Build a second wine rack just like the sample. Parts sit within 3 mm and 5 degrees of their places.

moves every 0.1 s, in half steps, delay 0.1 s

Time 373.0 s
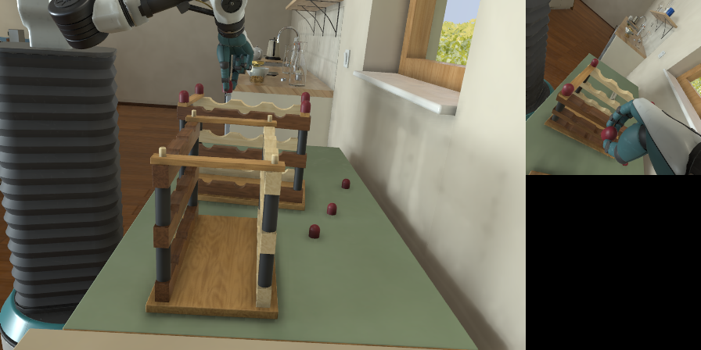C519 R480530509500600500516500599018t515529624i524564625m506562625r490538559l479540553e402498487

B500452500
B499451500
B499450500
B499450500
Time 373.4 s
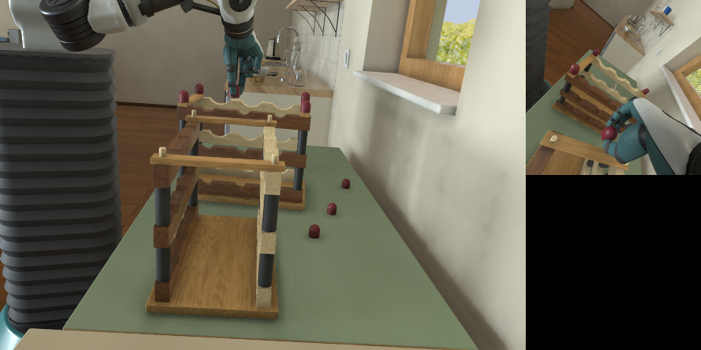C519 R486530489500600500516500599018t515529624i524564625m506562625r490538559l479540553e407498467

B500449500
B500449500
B500450500
B499451500
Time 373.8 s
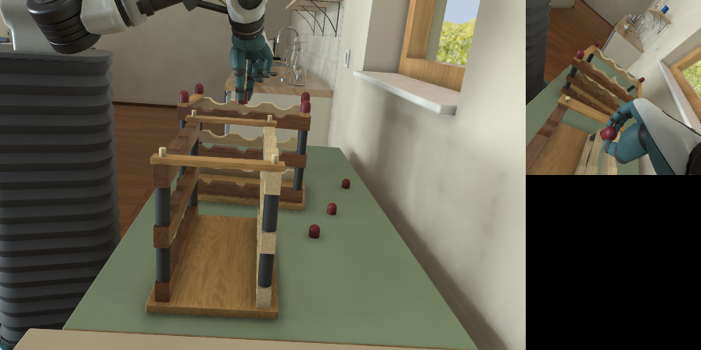C519 R491530468500600500516500599018t515529624i524564625m506562625r490538559l479540553e413498446

B499452500
B499453500
B500455500
B500456500
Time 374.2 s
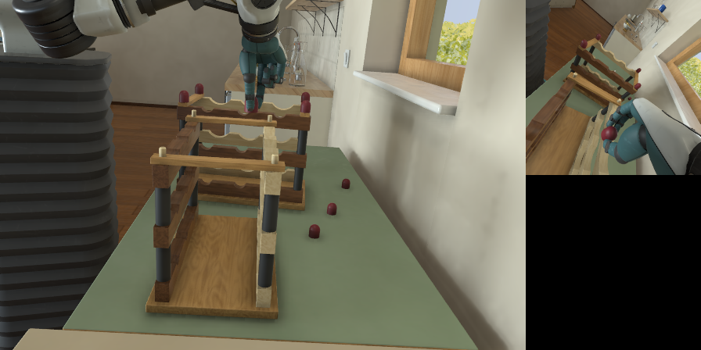C519 R496530448500600500516500599018t515529624i524564625m506562625r490538559l479540553e418498426

B500458500
B499460500
B499463500
B500466500
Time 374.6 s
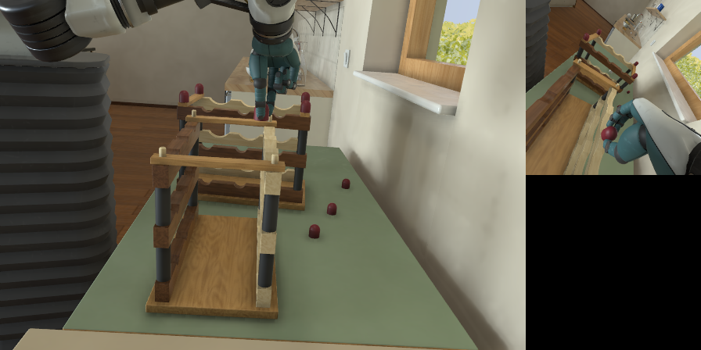C519 R501531430500600500516500599018t515529624i524564625m506562625r490538559l479540553e423498409

B500468500
B500471500
B499474500
B500478500
